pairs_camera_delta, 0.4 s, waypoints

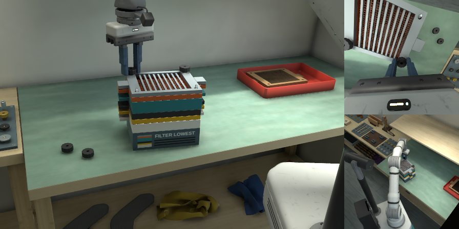R -106 -118 970, -3 90 44, -79 25 -56, 26. Camera 1302, 3 -89 -45

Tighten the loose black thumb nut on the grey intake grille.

position x=-1 y=+0 z=+1 rotation rx=-1.2 ry=+41.5 rz=+20.2 grip=-26
